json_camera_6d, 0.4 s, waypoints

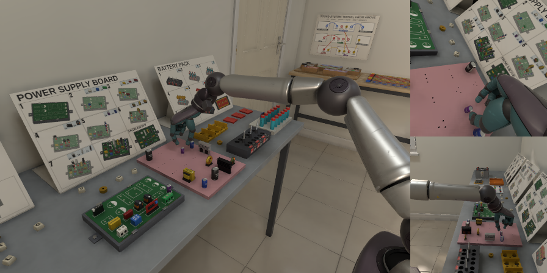R -81 18 877, -2 89 45, -100 -3 1, 11, tips 15 28 124, 15 65 125, 6 44 75, -10 41 66, -22 39 60. Base. Camera 1251, 2 -89 -45
{"arm": {"position": [-0.081, 0.018, 0.877], "rotation": [-0.024, 0.454, -0.891, -0.999, -0.030, 0.011], "gripper": 0.011, "thumb": [0.015, 0.028, 0.124], "index": [0.015, 0.065, 0.125], "middle": [0.006, 0.044, 0.075], "ring": [-0.010, 0.041, 0.066], "little": [-0.022, 0.039, 0.060]}, "base": [0.000, 0.000, 0.000]}

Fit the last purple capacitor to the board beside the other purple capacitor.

{"arm": {"position": [-0.081, 0.040, 0.887], "rotation": [-0.024, 0.454, -0.891, -0.999, -0.030, 0.011], "gripper": 0.011, "thumb": [0.015, 0.028, 0.124], "index": [0.015, 0.065, 0.125], "middle": [0.006, 0.044, 0.074], "ring": [-0.010, 0.041, 0.065], "little": [-0.021, 0.039, 0.059]}, "base": [0.000, 0.000, 0.000]}
